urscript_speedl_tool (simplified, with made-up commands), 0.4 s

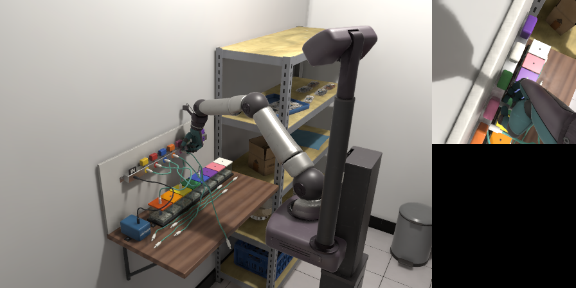R -155 780 1647, -63 68 -38, 41 70 58, 0, tips 16 37 106, 18 60 110, 6 45 62, -10 43 55, -22 42 50. Base. Camera 1854, 0 41 91, 100 0 0

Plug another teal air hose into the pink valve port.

speedl(in_tool([-0.001, 0.001, 0.001, 0.00, 0.00, 0.00]), a=5)
rq_move(233)
set_thumb([0.002, -0.009, 0.000])
set_index([-0.002, 0.015, -0.003])
set_middle([0.000, -0.002, 0.019])
set_ring([0.001, -0.003, 0.012])
set_little([0.000, -0.004, 0.012])
set_base([-0.001, 0.000, -0.001])
